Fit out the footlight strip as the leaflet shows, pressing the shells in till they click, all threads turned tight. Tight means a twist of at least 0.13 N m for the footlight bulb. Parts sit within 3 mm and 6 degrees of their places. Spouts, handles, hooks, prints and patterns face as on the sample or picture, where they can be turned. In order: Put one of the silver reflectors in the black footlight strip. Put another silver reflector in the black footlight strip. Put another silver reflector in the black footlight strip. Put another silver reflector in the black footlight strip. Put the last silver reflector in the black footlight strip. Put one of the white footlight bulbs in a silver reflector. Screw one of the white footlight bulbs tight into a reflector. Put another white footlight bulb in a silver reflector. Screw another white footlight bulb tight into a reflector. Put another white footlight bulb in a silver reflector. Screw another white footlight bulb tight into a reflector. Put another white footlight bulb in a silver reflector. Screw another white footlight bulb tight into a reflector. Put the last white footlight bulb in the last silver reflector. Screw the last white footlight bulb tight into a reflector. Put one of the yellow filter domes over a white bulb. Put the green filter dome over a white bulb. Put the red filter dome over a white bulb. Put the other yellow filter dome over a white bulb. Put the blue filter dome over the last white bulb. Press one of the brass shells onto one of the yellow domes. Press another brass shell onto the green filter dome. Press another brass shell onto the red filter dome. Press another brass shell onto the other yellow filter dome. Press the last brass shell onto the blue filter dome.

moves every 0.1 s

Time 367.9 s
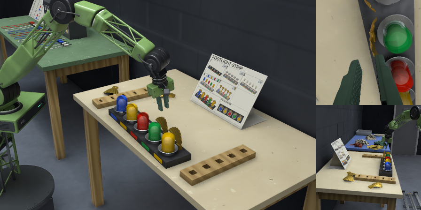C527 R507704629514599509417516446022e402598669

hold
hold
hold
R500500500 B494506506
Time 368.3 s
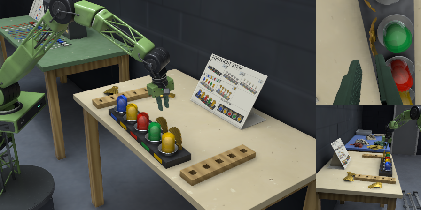C527 R507705629514599509417516446022e402598669

B484516515
B474527525
B467535533
B463540536
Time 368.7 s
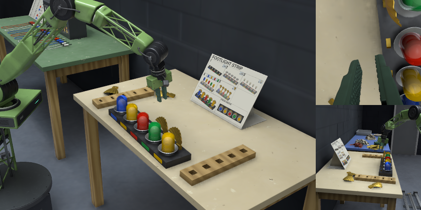C527 R505705657513599510421516440022e397598690

B464541536
B470538532
B478530525
B487518515
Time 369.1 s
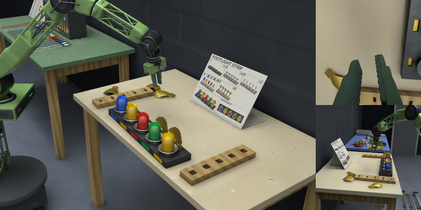C527 R500704696512599510427516433022e389598720

hold
hold
hold
hold
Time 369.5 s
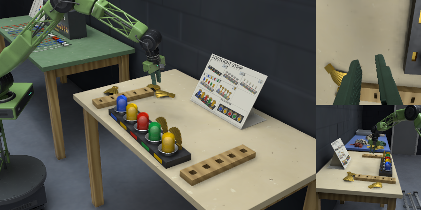C527 R499705702512599511428516432022e388598723

hold
hold
R499502506497494502520
R498506513493487504500
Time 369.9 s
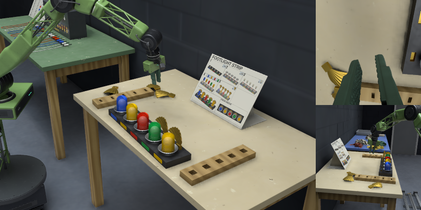C527 R499705704509599509432512427025e389598724

R497510522490479506500
R496511527487472508500
R496512531485468510500
R496513531485467511500
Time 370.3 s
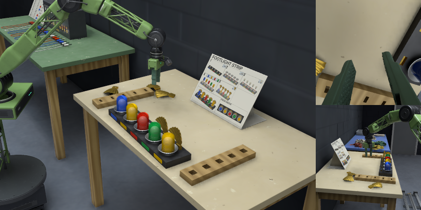C527 R497710714498600493463493407042e394601735

R496513531486467511500
R497512531486467511500
R498511531486467512500
R498511531486467512500
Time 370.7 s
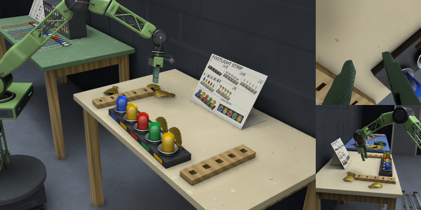C527 R496715729491594466522469408042e398604751

R499511531486467513500
R499510531486468513500
R500511531486468513500
R501509531485468513500
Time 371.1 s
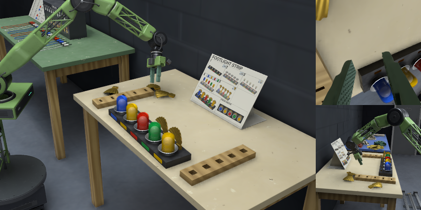C527 R496720743496582443569461439042e401607767

R502509532485469514500
R502510533485469514500
R502510533484469514500
R503509533484469514500
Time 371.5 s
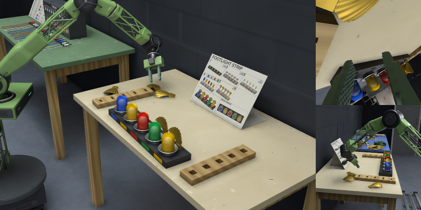C527 R497724757511567427595471488042e401611782

R503510534483470515500
R502509533483471514500
R503511530485475512500
R503510523487480509500
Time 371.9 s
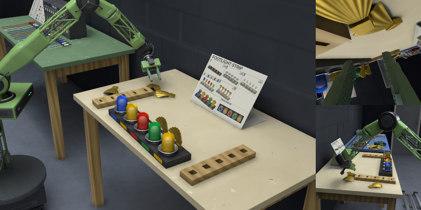C527 R498728770528554421596491528042e401614795

R503510515492487505500
R501508507496493503500
R500505501
hold
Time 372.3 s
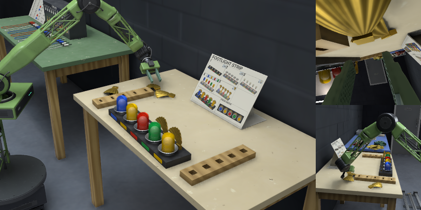C527 R499732774536550421591499541042e401616799

hold
hold
R501508499
R502515499501499499500
R502518499
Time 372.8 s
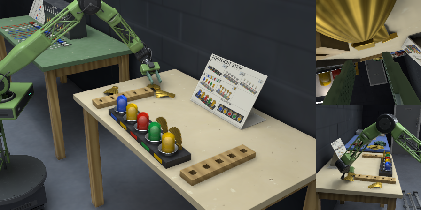C527 R500735774536550421591499541042e403618799

R500514498
R501511498
R501508499
hold
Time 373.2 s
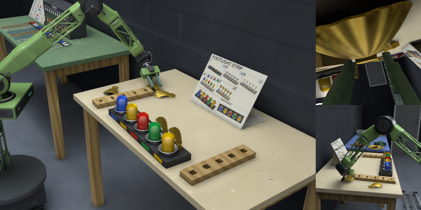C527 R500740773537550422591498541042e405621799

R500502500
hold
hold
R500500500500500500460
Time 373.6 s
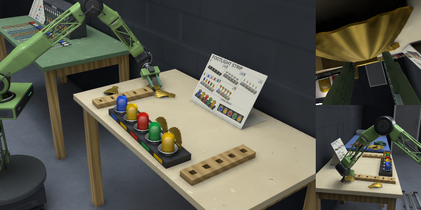C527 R500740773537550422591498542042e405621799

R500500500500500500460
R500500500500500500460
hold
hold
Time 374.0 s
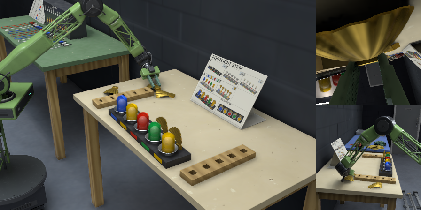C527 R500740773537550422591498542029e405621799

hold
hold
hold
R500485499501501499500
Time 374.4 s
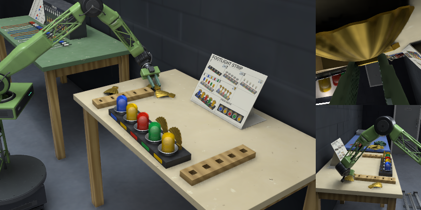C527 R500740773537550422591498541028e405621799

R500471497501502498500
R498462489503508493500
R499464480506514488500
R499472470508521482500
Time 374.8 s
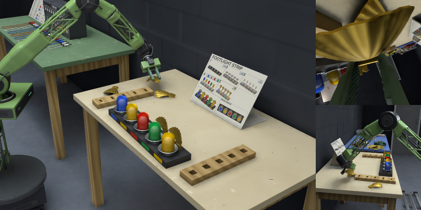C527 R500725767531551420595483526028e400613795

R498483465510526478500
R498496463509528476500
R497499462508528475500
R497502462508528475500
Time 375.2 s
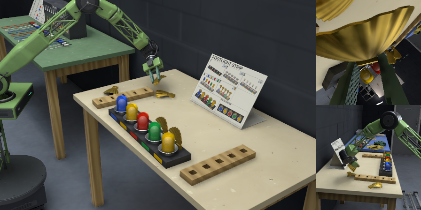C527 R498723750515553417583448482028e403613785

R497502462507528475500
R497502463506528476500
R498502463505529476500
R498502463504529476500
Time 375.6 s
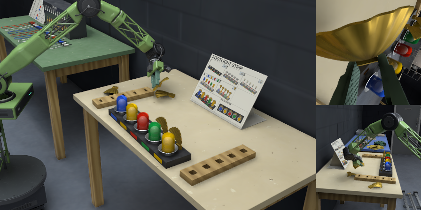C527 R497724736501557418549428451028e407616775

R498503463503529476500
R497503463502529476500
R498503463501530476500
R498502463500530476500
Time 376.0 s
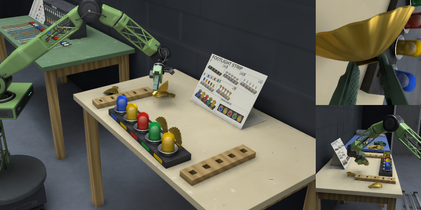C527 R496725717485562423488422439028e410619763

R498503463500530477500
R498502463499531478500
R499503463498531478500
R498503463497531479500
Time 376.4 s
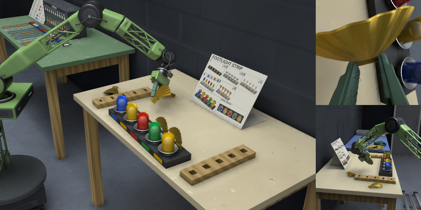C527 R495727703474567431443431455028e413623750

R498502464497532479500
R499503464496532480500
R499503463495532481500
R499503463495533481500
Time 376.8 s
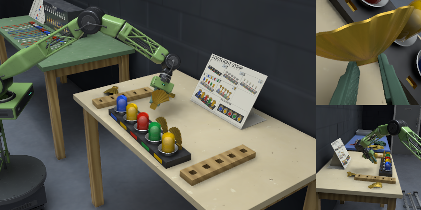C527 R494728687463573442412453496028e415628736

R499503463495533482500
R500503463494533483500
R500504463494534484500
R500503463494534485500
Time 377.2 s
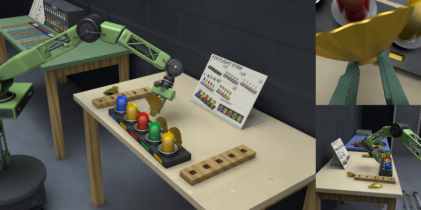C527 R493730668457580459416481551028e417635721

R500502463494534486500
R501505467494531488500
R500505473495526491500
R500507483497517494500
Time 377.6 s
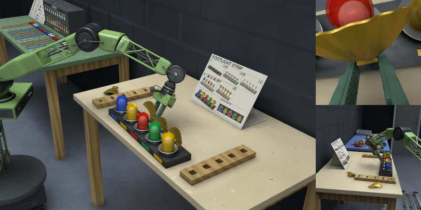C527 R493732655455585472445498583028e417642708

R500507491498508497500
R500503496499503499500
hold
hold
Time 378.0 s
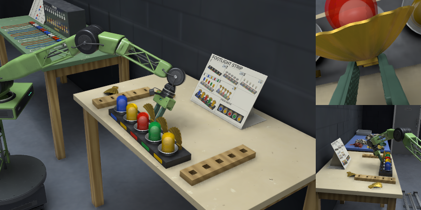C527 R493734653455585473449500586028e418644705

R500500501
hold
hold
R501502501499501501500
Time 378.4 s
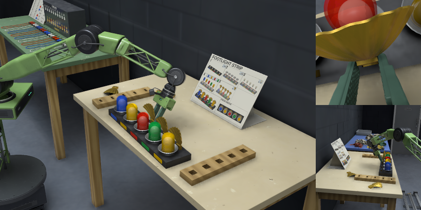C527 R493734654455585473449500586028e418644705

R503505501499501502500
R503508500
R500508500
R499507500
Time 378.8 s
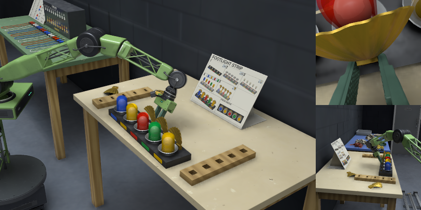C527 R494737654453584473449500586028e419648705

R500508500
hold
R500501500
hold
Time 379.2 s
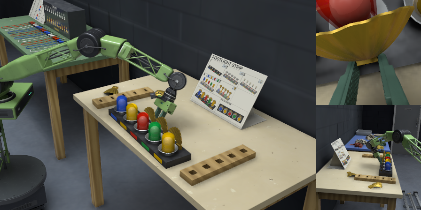C527 R494739654454584473449500586028e420648705

hold
R499504500
R498508499
R497511498
R497515498
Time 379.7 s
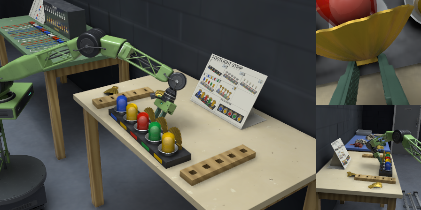C527 R494739654453584472449500586028e420649705

R496517498
R496520498
hold
hold
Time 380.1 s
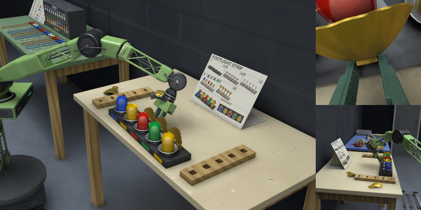C527 R494739654453583471449501586028e420649706

hold
R498513499
R499507500
R500502501
R501498501
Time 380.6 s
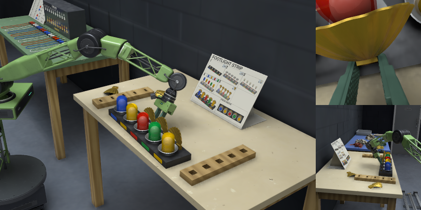C527 R494739654453584472449500586028e420649706

hold
R501497501501501500500
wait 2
R501498501501501500511
hold
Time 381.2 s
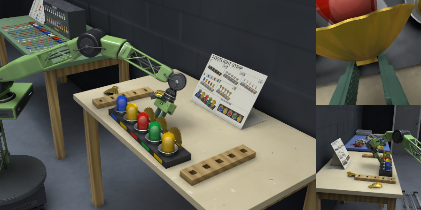C527 R494739654453584472449500586029e420648705

hold
hold
hold
hold
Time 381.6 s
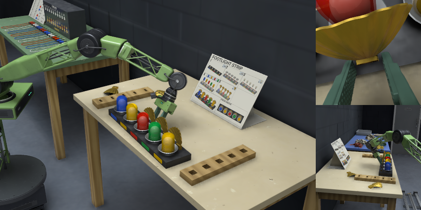C527 R494739654453584473449500586040e420649705

hold
hold
R505490503
R511481507
R511481512499497500500
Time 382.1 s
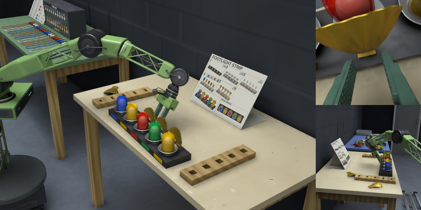C527 R497734656453584473449500586040e421649706

R509488516498493499500
R509492526497485498500
R511496538497477497500
R512499550496470497500
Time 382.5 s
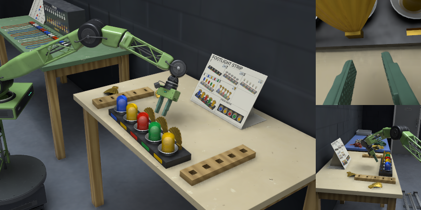C527 R501731667463584461432504573040e419640718

R513500556495465497500
R514500559495462498500
R514501559495461499500
R514502560496461500500
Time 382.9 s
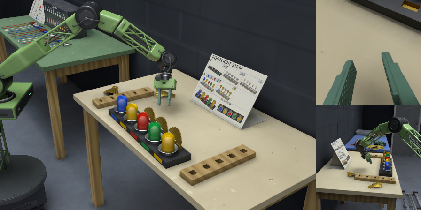C527 R508732695497580440402510518040e412623740

R513501560497462500500
R513501560497462501500
R513502560497461502500
R513503561498461502500
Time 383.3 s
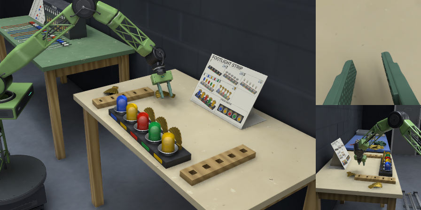C527 R514732722531577445409507459040e405612755

R511502560498462502500
R511502560498462503500
R510503559498463503500
R509505550499468503500
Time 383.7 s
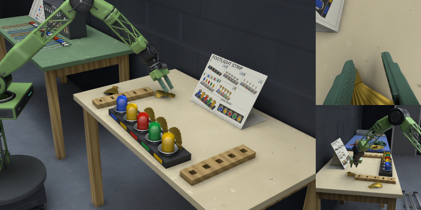C527 R519734748553578466445501417040e400607763

R507506539499475502500
R505506524500484501500
R503506513500492501500
R502505504500497500500
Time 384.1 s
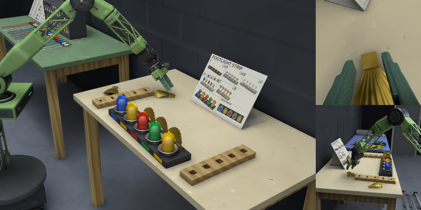C527 R521736758557579477464499407040e400607765

hold
R500500499501500500500
hold
hold
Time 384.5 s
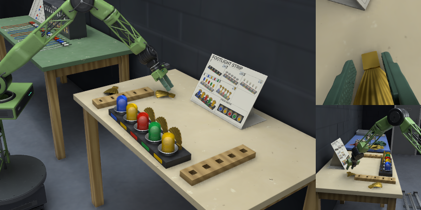C527 R521737758558579478464500407040e401607765

R501508499
R502516499500499500500
R503518500
R502514500
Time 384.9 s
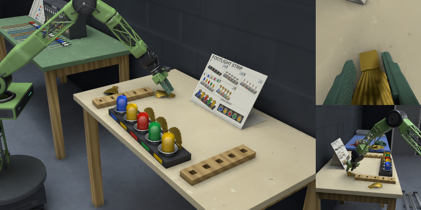C527 R521742758558579478465500406040e403610765

R501511499
R500508499
R500504500
hold
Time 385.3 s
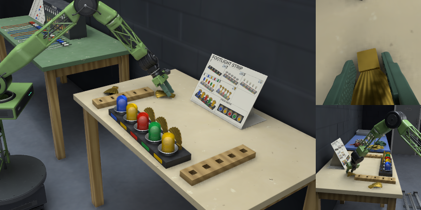C527 R522745757558579478465500406040e405612765

hold
hold
R500500500500500501460
hold
hold
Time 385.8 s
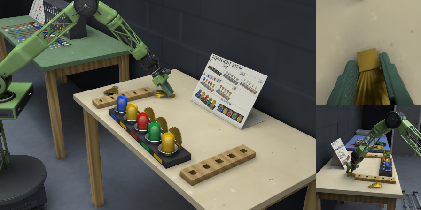C527 R522745757557579478465500406029e405612765

hold
hold
hold
hold
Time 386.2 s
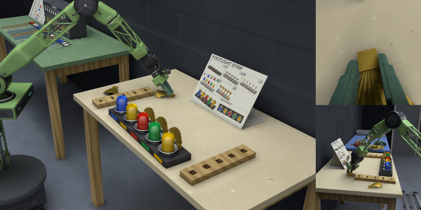C527 R522745757557579478465500406028e405612765

hold
R500493499499500500500
R499486496497500500500
R494484485492500502500
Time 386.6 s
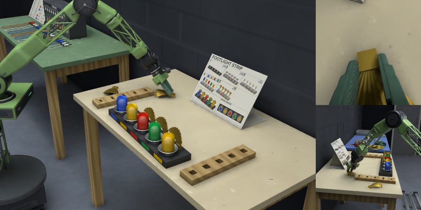C527 R522743757557579477465498406028e404611765

R489487471486500505500
R483489457479499511500
R478489449476499516500
R477492449478500520500
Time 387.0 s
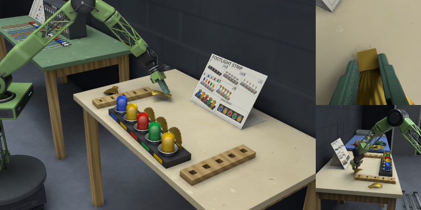C527 R515738740546577456469467411028e402609763

R478494451481500522500
R478495454485499524500
R477494455489499526500
R477494456493499527500
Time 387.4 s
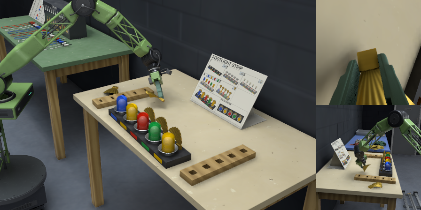C527 R504735719519577439488440421028e404611757

R478496458496498528500
R478496459500497529500
R478496461504497530500
R478495461507497529500
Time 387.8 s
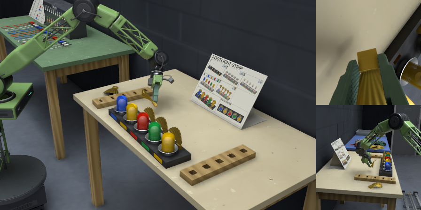C527 R494733702488579440518442421028e408616746

R478495462510496528500
R478496463514494528500
R479496464517494527500
R481497467519494523500
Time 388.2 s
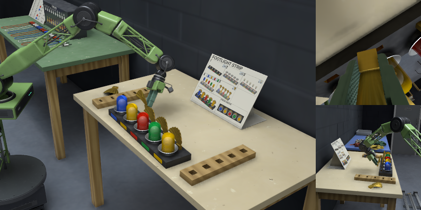C527 R485731686460579454543472414028e412623732

R484500472518495519500
R489501481513496513500
R495505491507498507500
R498503497
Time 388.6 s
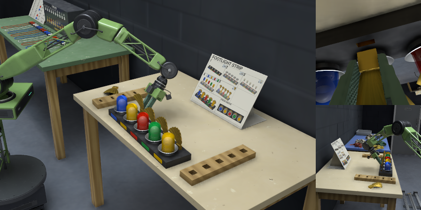C527 R480732678446578468551500414028e414630721

hold
hold
R500499500
R500500500
R500504500501500500500
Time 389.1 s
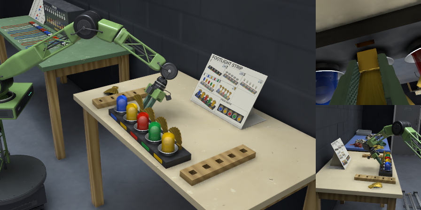C527 R480732677446578468551500414028e414630721

R500508500
R500509500
R501509500
R501508500
